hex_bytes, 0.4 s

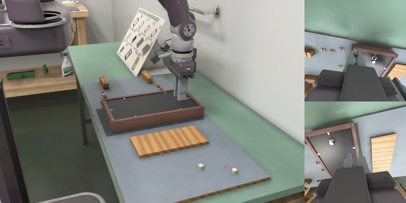R 94 415 909, 0 100 0, 33 0 -94, 22. L 120 422 1089, 0 100 0, 33 0 -94, 12. Base. Camera 524, 0 44 90, 100 0 0

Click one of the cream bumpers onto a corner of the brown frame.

800800800800800800C448018048737FA815800FFF800800800
